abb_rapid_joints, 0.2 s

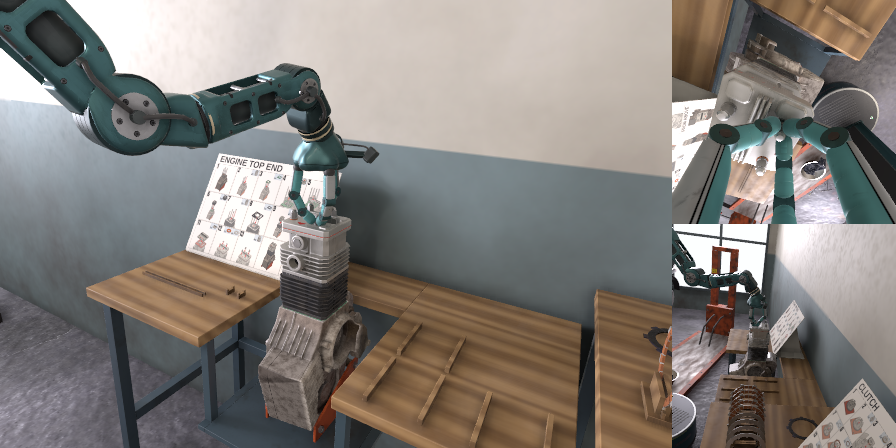R joints -16 32 73 7 -66 167, 600 162 242, 1 -1 -100, -88 -47 0, 7, tips 0 -13 153, 7 4 152, -12 7 152. Torso joints 831. Base. Camera 269 -526 485, 45 84 -32, 89 -46 4
MoveAbsJ [-16.4,32.5,73.0,7.3,-65.9,167.5], vmax, fine, tool0;
g_MoveTo 6.5;
Set_thumb [0.0,-12.9,152.6];
Set_index [6.6,3.8,152.1];
Set_middle [-12.3,7.1,151.9];
Set_torso [831.2];
Set_base [0.0,0.0,0.0];

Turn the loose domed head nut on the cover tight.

MoveAbsJ [-16.8,32.7,72.3,7.2,-65.5,168.2], vmax, fine, tool0;
g_MoveTo 7.9;
Set_thumb [0.0,-13.3,152.4];
Set_index [7.6,4.3,152.2];
Set_middle [-13.3,7.6,151.9];
Set_base [0.1,0.0,0.0];
